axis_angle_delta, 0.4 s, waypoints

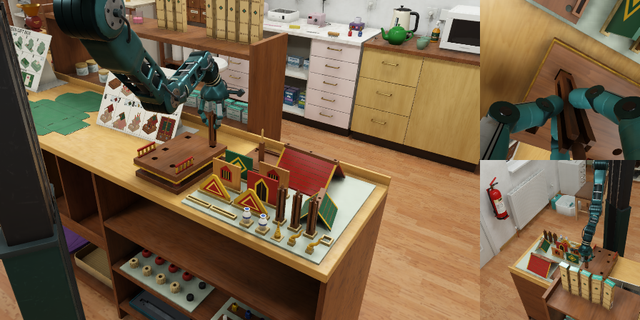R 470 387 1012, -4 -3 -100, -88 -48 5, 10, tips 0 -5 150, 16 9 151, -14 8 151. Base. Camera 5 -866 1627, 36 79 -50, 91 -40 2

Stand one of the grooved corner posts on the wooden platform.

position: 0.1 0.1 -0.3; rotation: -0.38 -0.28 -0.88 1.2; gripper: 0.0; thumb: 0.0 0.3 -0.2; index: -1.2 -0.7 -0.6; middle: 1.3 -0.9 -0.8
base: 0.0 0.0 0.0
